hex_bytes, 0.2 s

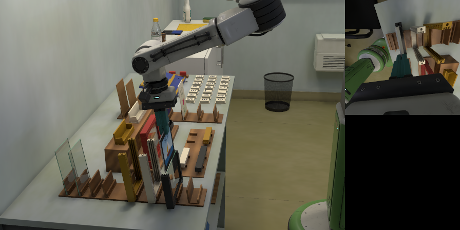R -39 554 1300, 13 99 -3, -98 14 17, 2. Base. Camera 778, -1 37 93, 100 3 0

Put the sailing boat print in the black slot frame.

7FF7FE83F800800800F6A800800800
